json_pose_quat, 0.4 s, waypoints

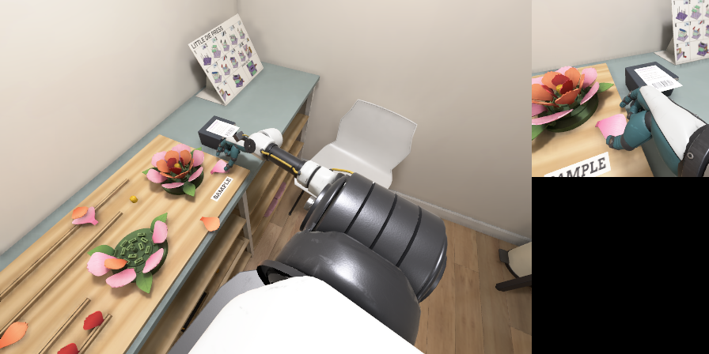R 507 -417 51, 30 57 -76, 91 -41 6, 42, tips 15 7 125, 15 86 125, 6 44 74, -10 40 66, -21 39 60. Base. Head -53 53. Camera 36 -65 691, 36 -48 -80, -80 -60 0
{"arm": {"position": [0.507, -0.417, 0.051], "rotation": [0.164, -0.782, -0.520, -0.303], "gripper": 0.042, "thumb": [0.015, 0.007, 0.125], "index": [0.015, 0.086, 0.125], "middle": [0.006, 0.044, 0.074], "ring": [-0.010, 0.040, 0.066], "little": [-0.021, 0.039, 0.060]}, "base": [0.000, 0.000, 0.000], "head": [-0.926, 0.919]}

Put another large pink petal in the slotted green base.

{"arm": {"position": [0.507, -0.417, 0.033], "rotation": [0.161, -0.779, -0.525, -0.302], "thumb": [0.015, 0.008, 0.125]}}
